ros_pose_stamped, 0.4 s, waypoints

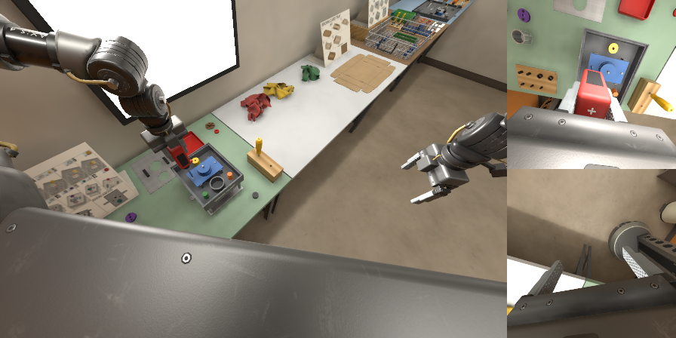R 418 -441 1127, 0 0 -100, -100 6 0, 110. L 415 310 1134, 1 1 -100, 79 -61 0, 42. Base. Camera 115 8 1594, 51 8 -86, 15 -99 0
right_pose: {position: {x: 0.4178, y: -0.4405, z: 1.1272}, orientation: {x: 0.684, y: -0.729, z: -0.001, w: 0.001}}
right_gripper: {position: 0.1100}
left_pose: {position: {x: 0.4151, y: 0.3105, z: 1.1337}, orientation: {x: -0.898, y: -0.440, z: -0.006, w: 0.004}}
left_gripper: {position: 0.0418}
base: {forward: 0.0000, left: 0.0000, turn_left: 0.000}

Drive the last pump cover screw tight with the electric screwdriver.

right_pose: {position: {x: 0.4192, y: -0.4397, z: 1.1271}, orientation: {x: 0.684, y: -0.729, z: -0.001, w: 0.002}}
left_pose: {position: {x: 0.4159, y: 0.3124, z: 1.1265}, orientation: {x: -0.898, y: -0.439, z: -0.004, w: 0.003}}
left_gripper: {position: 0.0319}
